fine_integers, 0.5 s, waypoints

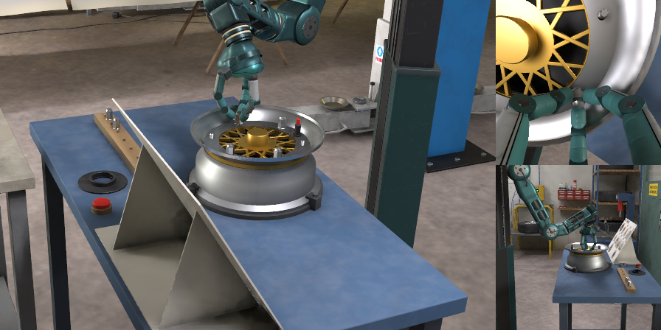R 300 348 134, 1 0 -100, 67 -75 1, 14, tips 0 -16 153, 13 7 152, -14 8 152. Base. Camera 265 2001 813, 1 -90 -44, -100 -3 4
30039,34778,13408,29326,11195,124,1438,0,-1568,15289,1289,744,15250,-1378,795,15225,0,0,0

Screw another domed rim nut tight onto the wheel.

30060,34774,13094,31184,3831,4,970,0,715,14020,-1256,-697,13417,1181,-696,13425,1,-2,-3
